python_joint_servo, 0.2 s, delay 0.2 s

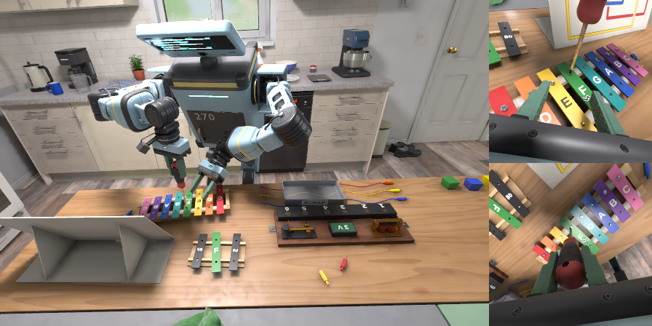R joints 120 11 -86 86 -85 95 89, 493 4 202, -2 1 -100, -23 -97 0, 32. L joints 114 22 -127 133 3 -78 -66, 432 29 72, 76 -36 -54, -42 -91 0, 60. Torso joints 422. Base. Camera 1067 397 637, -81 -23 -53, -24 97 -5
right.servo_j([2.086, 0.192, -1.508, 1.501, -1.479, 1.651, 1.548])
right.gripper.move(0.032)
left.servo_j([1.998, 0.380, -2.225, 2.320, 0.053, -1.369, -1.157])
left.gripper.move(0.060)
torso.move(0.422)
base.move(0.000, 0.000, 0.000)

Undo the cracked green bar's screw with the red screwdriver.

right.servo_j([2.069, 0.176, -1.495, 1.502, -1.511, 1.676, 0.660])
right.gripper.move(0.000)
left.servo_j([2.000, 0.381, -2.224, 2.319, 0.054, -1.367, -1.158])
